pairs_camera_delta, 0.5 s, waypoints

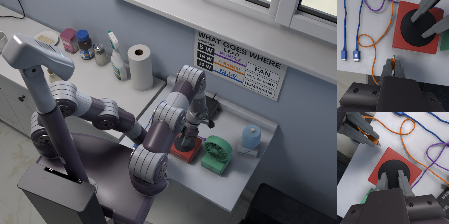R 70 126 1759, -23 62 75, -21 -78 59, 30. L -26 190 1744, 23 26 94, 84 43 -33, 11. Base. Camera 1575, -2 -59 -80

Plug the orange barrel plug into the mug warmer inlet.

R: position x=+1 y=+8 z=+11 | L: position x=+23 y=+14 z=+4 rotation rx=+0.0 ry=-0.1 rz=-0.1 grip=-11 | base forward=+0 left=+0 turn_left=+0.0
